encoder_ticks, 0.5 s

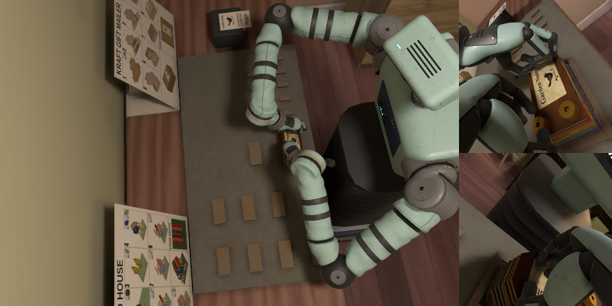R joints 91 45 -80 104 156 -101 -67, 363 -69 64, -2 1 -100, -99 17 2, 11, tips 13 23 88, 15 56 89, 5 36 61. L joints 59 42 -44 129 -143 95 163, 379 27 80, -1 3 -100, -28 96 3, 13, tips 14 -22 91, 14 -58 91, 5 -36 62. Torso joints 193. Base. Camera 561 431 1248, 1 -36 -93, -99 11 -5
3081,2564,1136,3226,3825,895,1289,11,13,23,88,15,56,89,5,36,61,2719,2528,1550,3516,424,3127,3900,13,14,-22,91,14,-58,91,5,-36,62,193,0,0,2048

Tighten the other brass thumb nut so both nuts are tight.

3077,2562,1134,3223,3819,896,1287,15,14,20,90,14,59,91,5,36,61,2713,2523,1538,3515,372,3135,3949,13,15,-22,91,14,-58,92,5,-36,62,193,0,0,2048
